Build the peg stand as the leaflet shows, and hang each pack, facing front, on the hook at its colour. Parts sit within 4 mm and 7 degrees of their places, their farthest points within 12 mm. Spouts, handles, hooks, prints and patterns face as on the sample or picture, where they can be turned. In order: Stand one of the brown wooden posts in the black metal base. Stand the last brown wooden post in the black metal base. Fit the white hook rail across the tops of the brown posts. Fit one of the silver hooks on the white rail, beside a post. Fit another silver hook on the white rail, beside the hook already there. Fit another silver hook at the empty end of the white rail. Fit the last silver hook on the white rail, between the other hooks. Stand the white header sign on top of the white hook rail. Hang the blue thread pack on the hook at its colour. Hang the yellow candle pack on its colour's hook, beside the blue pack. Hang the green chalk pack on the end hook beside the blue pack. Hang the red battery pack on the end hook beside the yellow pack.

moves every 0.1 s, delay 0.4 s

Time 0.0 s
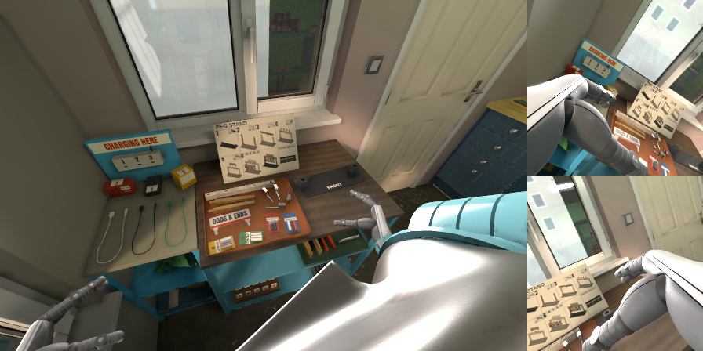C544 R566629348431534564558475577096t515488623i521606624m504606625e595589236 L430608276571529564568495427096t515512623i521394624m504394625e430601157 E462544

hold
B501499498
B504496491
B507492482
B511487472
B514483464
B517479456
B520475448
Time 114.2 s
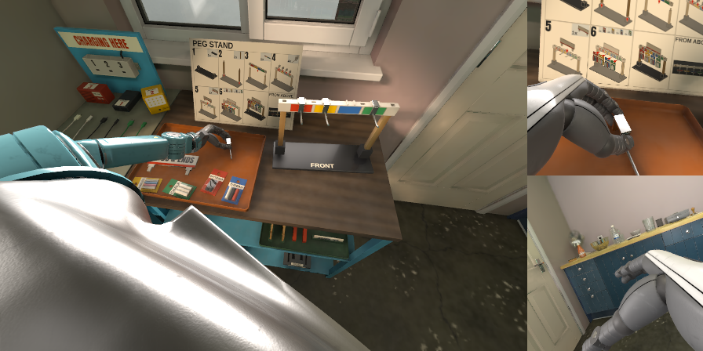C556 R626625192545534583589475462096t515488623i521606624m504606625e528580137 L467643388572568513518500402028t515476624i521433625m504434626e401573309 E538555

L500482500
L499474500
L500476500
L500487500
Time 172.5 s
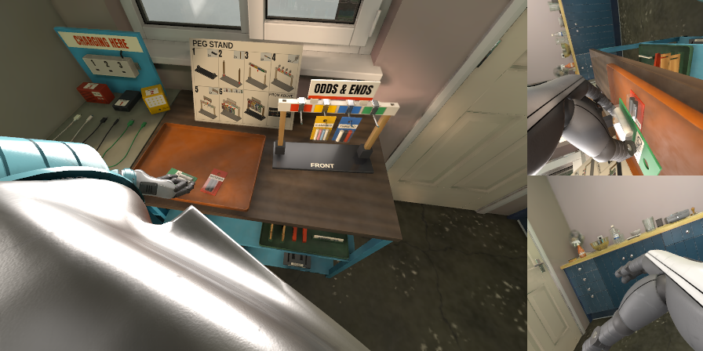C556 R626625192545534583589475462096t515488623i521606624m504606625e528580137 L439633337528563573408496539030t515484624i515422625m506456566e406589245 E538555

L554495504511513508500
L553495504511513508500
L552494503512513508500e514515527
L550494502512513507500e518516526
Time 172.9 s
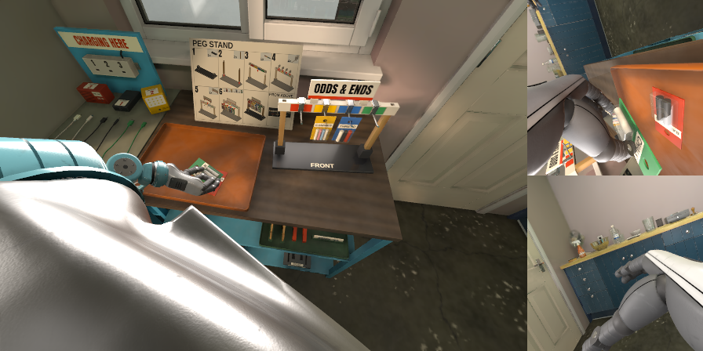C556 R626625192545534583589475462096t515488623i521606624m504606625e528580137 L463628340537554575420478555030t515484624i515422625m506456566e407592250 E538555

L549493502512513507500e520515527
L549492502513513507500t498495500i501506500e522514528
L548492501513512508500e525513528
L548492501513512508500e528512528
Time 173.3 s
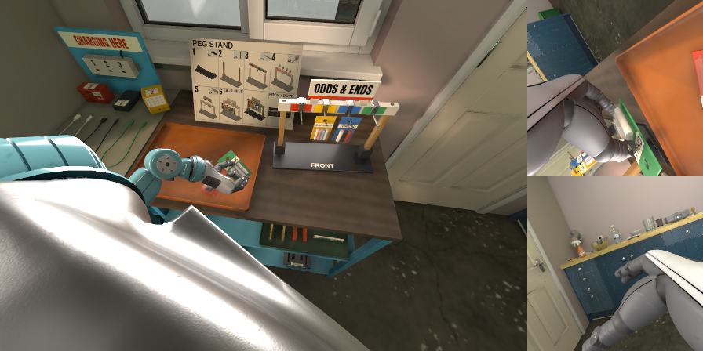C556 R626625192545534583589475462096t515488623i521606624m504606625e528580137 L485626341545546576434459564030t515484624i515422625m506456566e411598261 E538555

L548491501514511507500e531511527
L548490502514511507500t501494499e533509526
L549490502514511507500e536507526
L550490502515510507500e539505525
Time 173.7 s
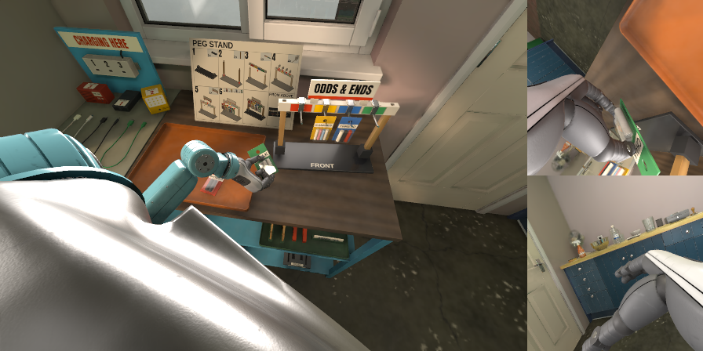C556 R626625192545534583589475462096t515488623i521606624m504606625e528580137 L506623342554538575452441565030t513484624i515423626m506456566e421604272 E538555

L550490502515509507500e541503523
L551489503515509507500e542500522
L551489504516509507500e543497520
L552489504516509506500e538493526
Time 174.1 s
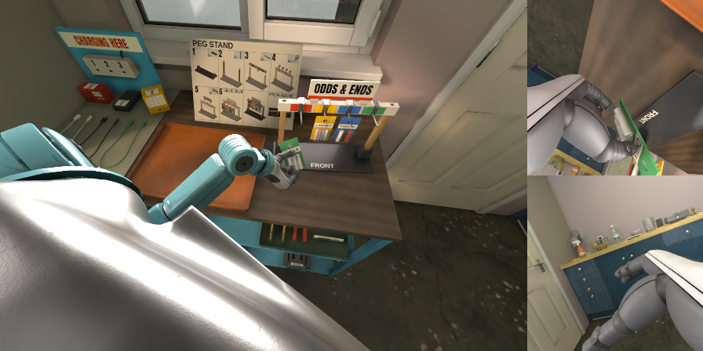C556 R626625192545534583589475462096t515488623i521606624m504606625e528580137 L527618343562528573468424557030t514484624i515422626m506456566e435608283 E538555

L552489505516509506500e534487532
L550490506516509506500e532482535
L548492507516508505500e530479533
L542495508514507504500e527479529
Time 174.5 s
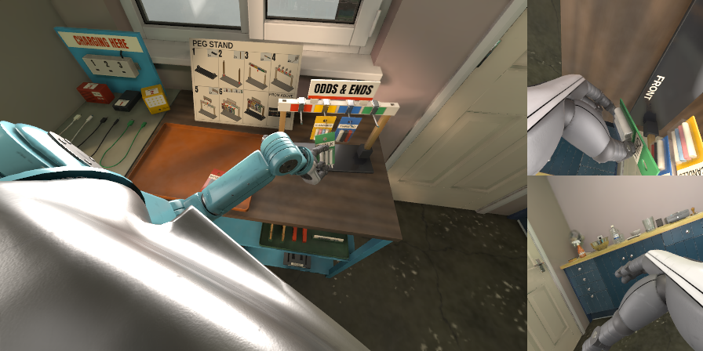C556 R626625192545534583589475462096t515488623i521606624m504606625e528580137 L548614344569519570483410541030t514484624i515422626m506456566e452608292 E538555

L535497510512507504500e522480524
L524500511509506503500e515483520
L515502510506505502500t502495500e509488514
L507502506503503501500
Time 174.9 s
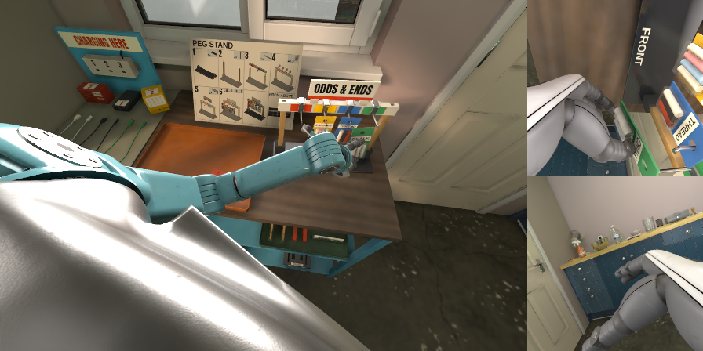C556 R626625192545534583589475462096t515488623i521606624m504606625e528580137 L569609347576509564495402520030t514484624i515422626m506456566e466602306 E538555

L502501502501501501500
hold
hold
hold
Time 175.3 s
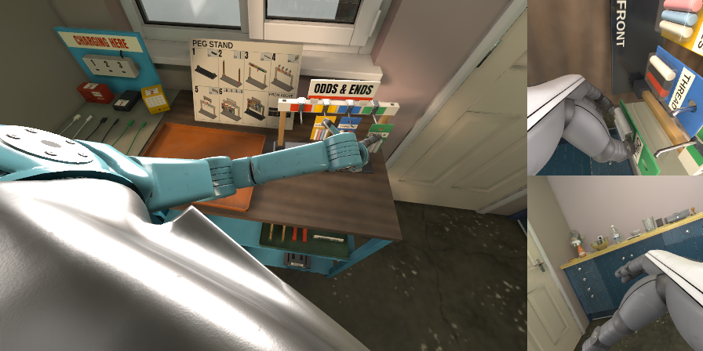C556 R626625192545534583589475462096t515488623i521606624m504606625e528579137 L579609350580504559500400508030t514484624i515422626m506456566e473595314 E538555

L500499503
L499499506499500499500
L499500508
L500502509
L501503510502500500500
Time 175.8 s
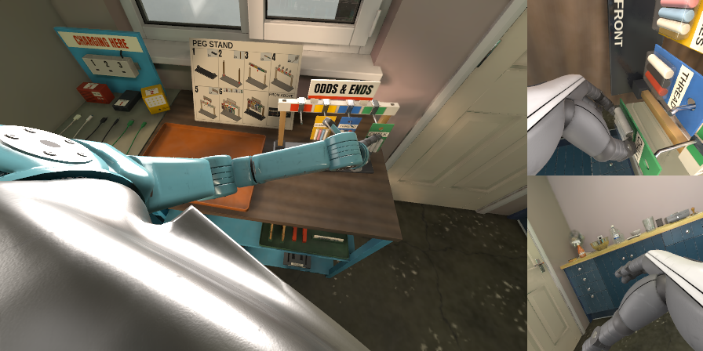C556 R626625192545534583589475462096t515488623i521606624m504606625e528579137 L579609351581505559500400508030t515484624i515422626m506456566e474594314 E538555

L501504512504500500500
L500505515507500500500
L501505518509500499500
L501505516509500499500t499494499
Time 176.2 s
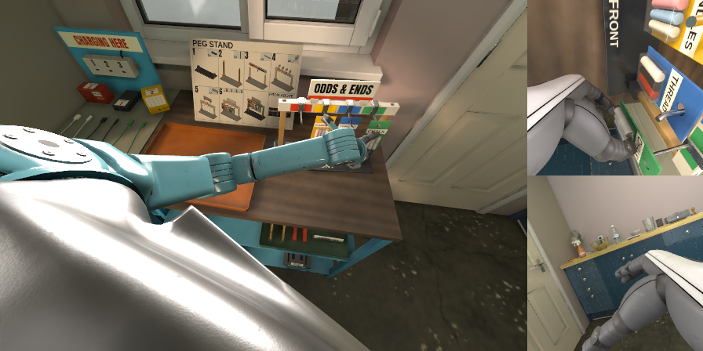C556 R626625192545534583589475462096t515488623i521606624m504606625e528579137 L579610354581504559499400508030t515484624i515422626m506456566e474593315 E538555

L501505511507500500500
L500503506
L500501502501500500500
hold
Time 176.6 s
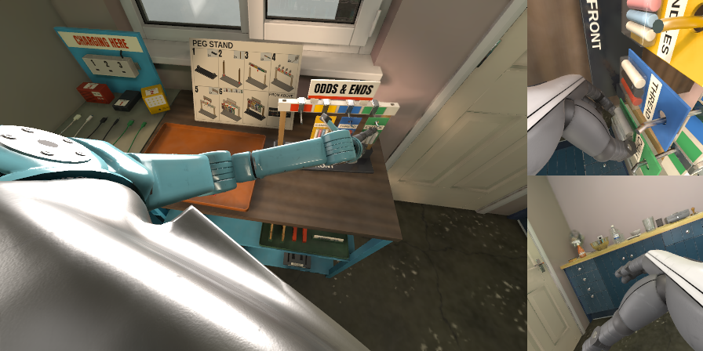C556 R626625192545534583589475462096t515488623i521606624m504606625e528579137 L579611361581498559499400498030t515484624i515422626m506456566e474593316 E538555

hold
hold
L500502500
L500503500499500499500
L500503500
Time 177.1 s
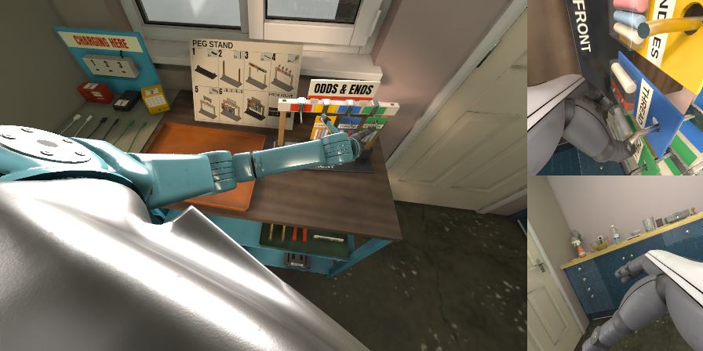C556 R626625192545534583589475462096t515488623i521606624m504606625e528579137 L580612363581495559499400493030t514484624i515422626m506456566e474593316 E538555

Lt501496500i501504500
Lt500499500i500501500
Lt500501500i500499500
Lt500501500i500499500
Lt500502500i500498500
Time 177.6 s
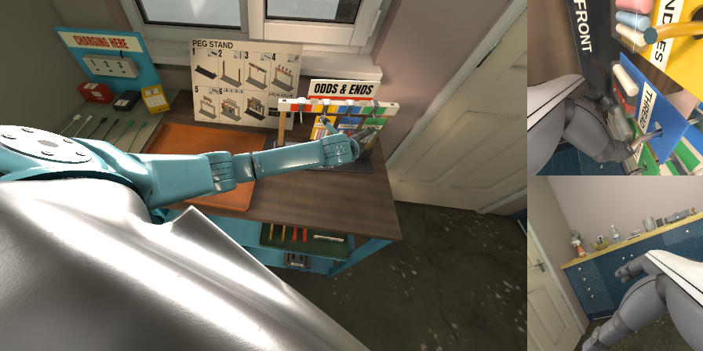C556 R626625192545534583589475462096t515488623i521606624m504606625e528579137 L579613363581495559498400494030t514484624i515422626m506456566e473593316 E538555

Lt500502500i500497500
Lt500504500i500496500m500500501
Lt501503500m500500504
Lm500500506
Lt501501500m500500506
hold
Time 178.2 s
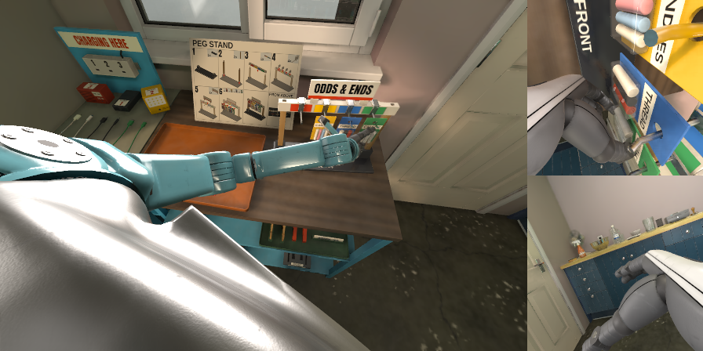C556 R626625192545534583589475462096t515488623i521606624m504606625e528579137 L579613363581495559498400494033t514486624i515420626m506456566e473593316 E538555

Lm500500502
Lm500500501
Lm500500501
hold
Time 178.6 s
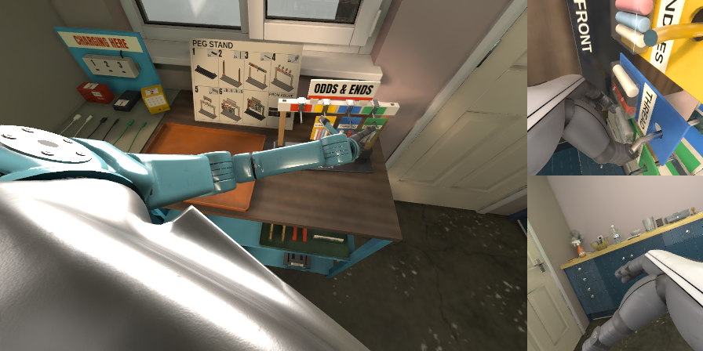C556 R626625192545534583589475462096t515488623i521606624m504606625e528579137 L579613363581495559498400494037t515489624i515417626m506456572e473593316 E538555

hold
hold
L497500496
L492500491500499500500
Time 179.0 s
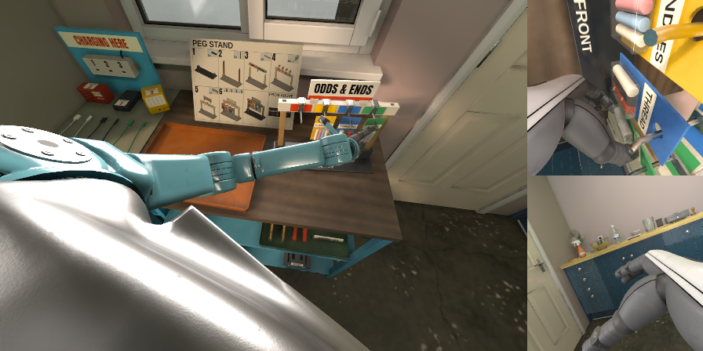C556 R626625192545534583589475462096t515488623i521606624m504606625e528579137 L579613363581495559498400494038t515489624i515417626m506456574e473593316 E538555

L485501487497497500500
L480501486493495499500
L473504486488493498500
L467507487484492498500e477511491
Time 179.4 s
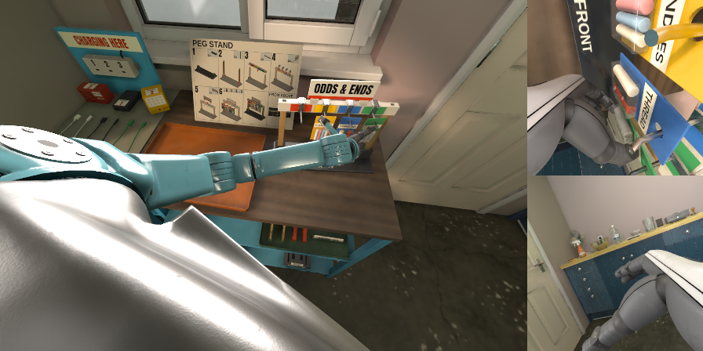C556 R626625192545534583589475462096t515488623i521606624m504606625e528579137 L579613362581495559498400494038t515489624i515417626m506456574e473593316 E538555

L465509489483492498500
L465510490483491497500t500501500i500499500
L466510492483491497500
L466511493483491497500
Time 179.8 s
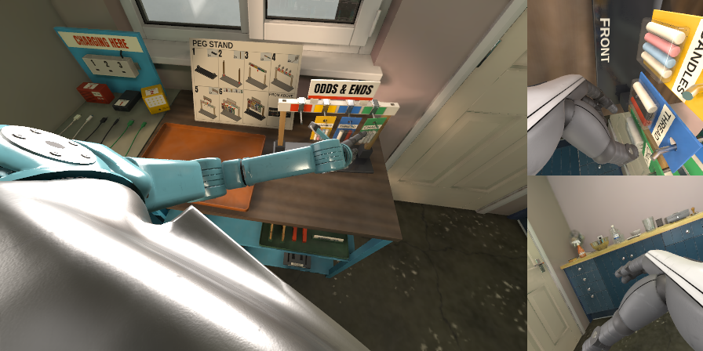C556 R626625192545534583589475462096t515488623i521606624m504606625e528579137 L572614358577498563497400500038t515489624i515417626m506456574e466597314 E538555

L466511495484491497500
L465511495484491497500
L466510496483491496500e474502490
L466510496483490496500
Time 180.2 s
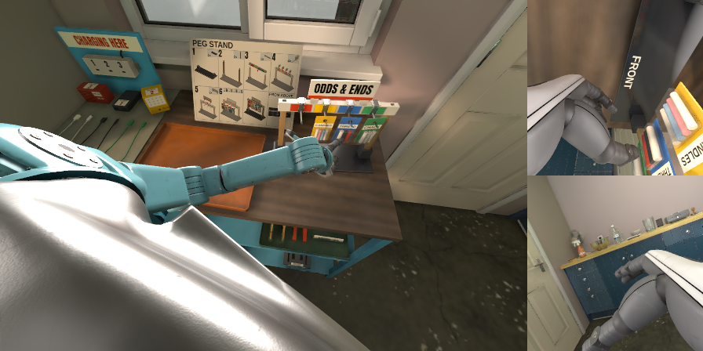C556 R626625192545534583589475462096t515488623i521606624m504606625e528579137 L556618353568514572491404527039t515490624i515416626m506456574e456600310 E538555

L465510496484490497500
L465510497484490497500
L465509498484490497500
L464507499484490498500
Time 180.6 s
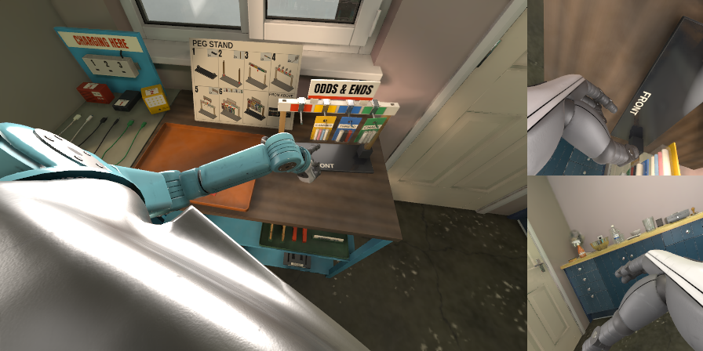C556 R626625192545534583589475462096t515488623i521606624m504606625e528579137 L543623351561527575483412545039t515490624i515416626m506456574e444601307 E538555

L464506499484490499500e475495493
L465505499484489499500
L466505499484489499500
L467504499485489500500
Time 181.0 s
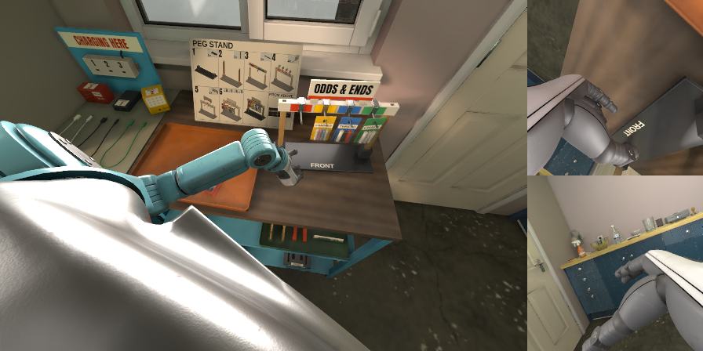C556 R626625192545534583589475462096t515488623i521606624m504606625e528580137 L526628349551544574470428563039t515490624i515416626m506456574e433600304 E538555

L469503499485488501500
L470501500485488501500
L471501500485488502500e489495496
L473500500485488502500
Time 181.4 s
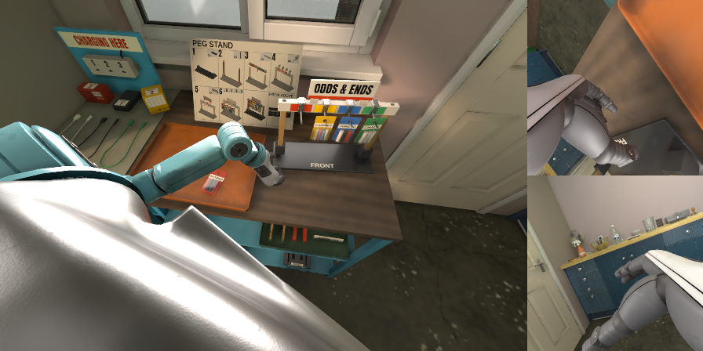C556 R626625192545534583589475462096t515488623i521606624m504606625e528579137 L511631349540560569459445572039t515490624i515416626m506456574e423598301 E538555

L475500500485487503500
L475500500486487503500
L476500500486488504500
L477500500485488504500
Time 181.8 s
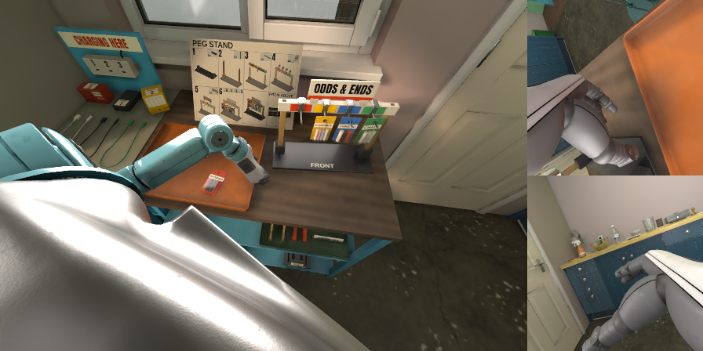C556 R626625192545534583589475462096t515488623i521606624m504606625e528579137 L497632348528574560447460574039t515490624i515416626m506456574e416595300 E538555

L478500500485488504500
L478500500485488504500
L478500500486488504500
L479500500485488504500
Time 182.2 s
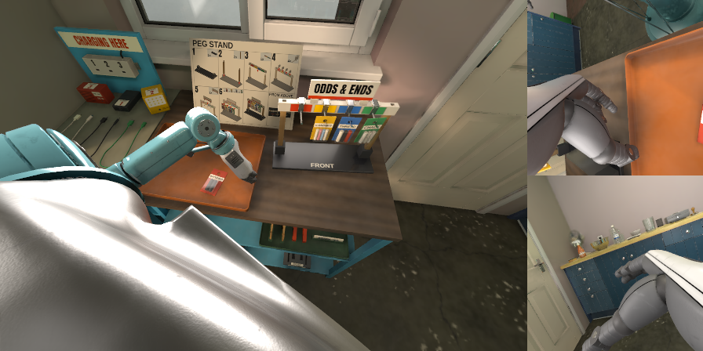C556 R626625192545534583589475462096t515488623i521606624m504606625e528580137 L487633347515587547435473571039t515490624i515416626m506456574e413592299 E538555

L480501500485488504500
L480501501485489504500
L480502501485489504500e501499503
L480502501485489504500
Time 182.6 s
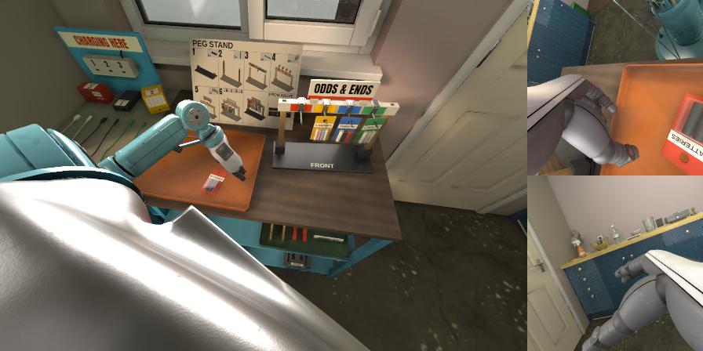C556 R626625192545534583589475462096t515488623i521606624m504606625e528580137 L477633347504596529424483563039t515490624i515416626m506456574e411590301 E538555

L482503500484489503500
L482504501484489503500
L484508500485490503500
L486511500486491503500
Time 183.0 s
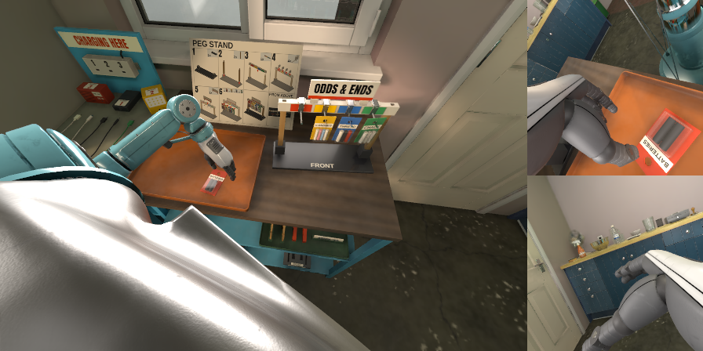C556 R626625192545534583589475462096t515488623i521606624m504606625e528580137 L468633346495600508415492552039t515490624i515416626m506456574e410589302 E538555

L492508500491494501500
hold
hold
L500500500
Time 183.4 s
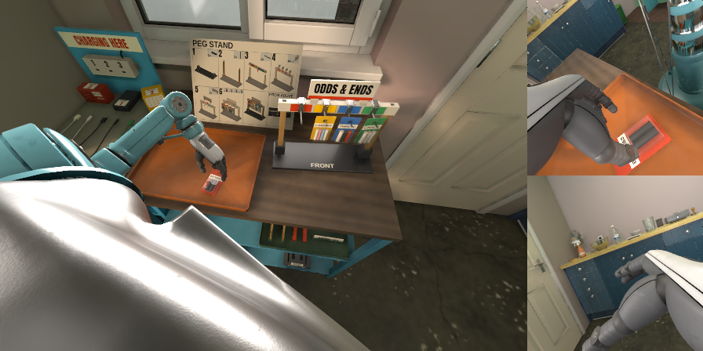C556 R626625192545534583589475462096t515488623i521606624m504606625e528580137 L460635345491598484408498540039t515490624i515416626m506456574e411588304 E538555

hold
L500505500
L499512499
L499517498
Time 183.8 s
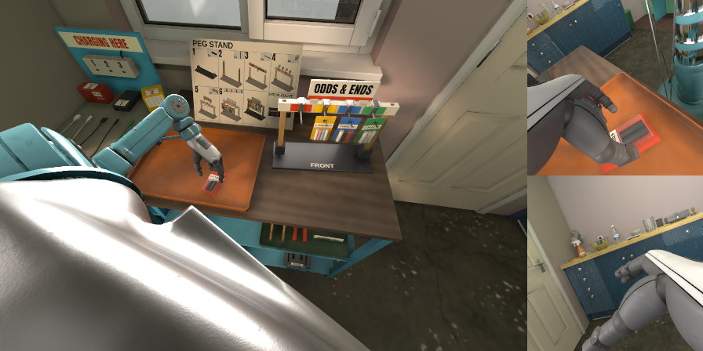C556 R626625192545534583589475462096t515488623i521606624m504606625e528580137 L458637345492597476406501535039t515490624i515416626m506456574e412588305 E538555

L499516498500500501500
L500511499t500496500i500504500
L500507500
L500505500t500499500i500499500
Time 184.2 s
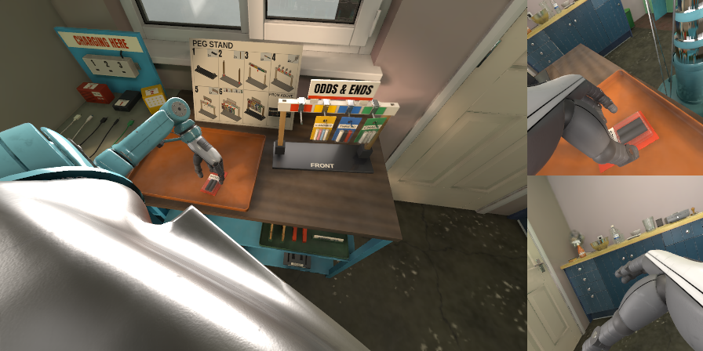C556 R626625192545534583589475462096t515488623i521606624m504606625e528580137 L458640345492597476406501535039t515490624i515416626m506456574e412589305 E538555

Lt500495500i500504500m500500499
Lt500499500i500501500m500500501
Lt500498500i500504499m500500499
Li500502500m500500501
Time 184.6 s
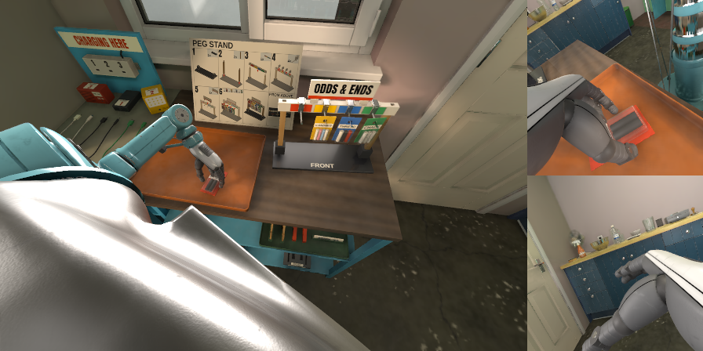C556 R626625192545534583589475462096t515488623i521606624m504606625e528580137 L458645344491597476406500535035t515487624i515419626m506456574e413590304 E538555

Lt500496500i499505500
Li500505500
Lt500496500i500505500
Lt500496500i500506500
Lt500498500i500503500m500500499
Lt501495499i501505499m500500497
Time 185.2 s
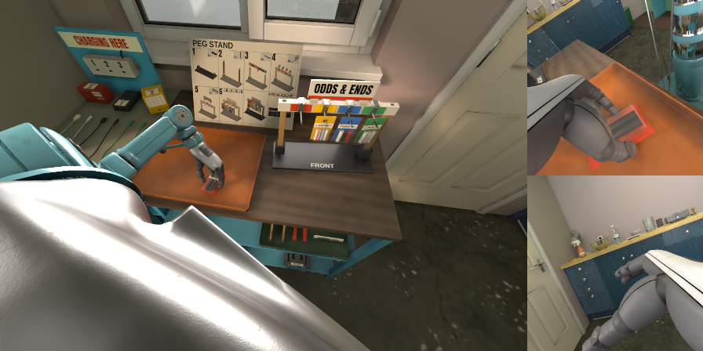C556 R626625192545534583589475462096t515488623i521606624m504606625e528580137 L458645344491597476406500535030t515485624i515423626m506456574e414590304 E538555

L500499500
L500494500t501493499i501506499m500500497
L500487500m500500497
L500478500m500500497
L500473500
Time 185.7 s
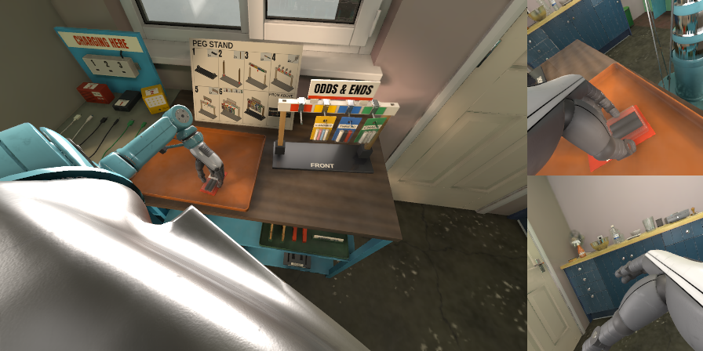C556 R626625192545534583589475462096t515488623i521606624m504606625e528580137 L458645344491597476406500535026t515482624i515427626m506456573e414590304 E538555

L500480500i500507499m500500497
hold
hold
hold
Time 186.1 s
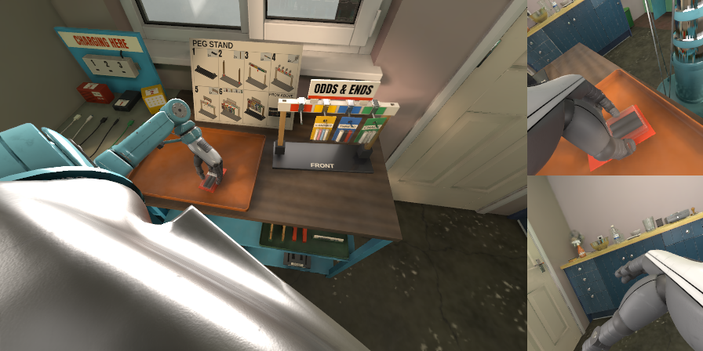C556 R626625192545534583589475462096t515488623i521606624m504606625e528580137 L458639344491597476406500535025t515482624i516427626m506456569e412589304 E538555

L507491500506499498500
L515484500512498497500
L521483499516497497500
L525488499517497496500
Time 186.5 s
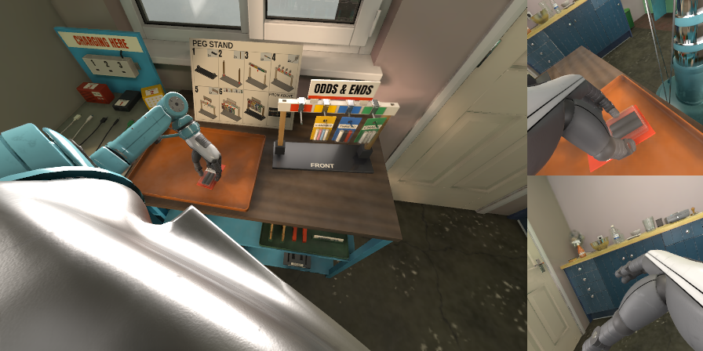C556 R626625192545534583589475462096t515488623i521606624m504606625e528580137 L458635344491597476406500535025t515482624i515427625m506456567e411588305 E538555

L527491500518497496500
L528492500518497496500
L529493500518497496500
L529494500518498495500
